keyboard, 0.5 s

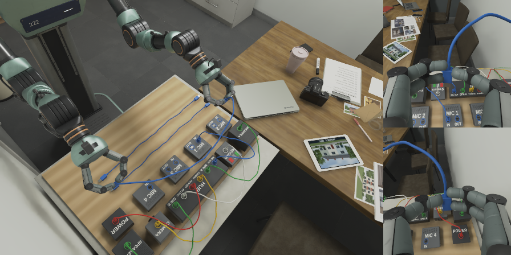R -144 635 211, 62 45 -65, -72 -1 -69, 7, tips 0 -14 129, 12 7 131, -12 12 130. L 169 636 509, 62 45 -65, -72 1 -69, 7, tips 0 15 129, 12 -7 130, -12 -12 130. Base. Camera 1006, 7 84 53, 100 -8 0

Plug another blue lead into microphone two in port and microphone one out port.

R> d10 r7 s10 l1 x7 thumb 0 -3 3 index 0 3 2 middle 0 4 3 L> d9 r8 s12 k1 x7
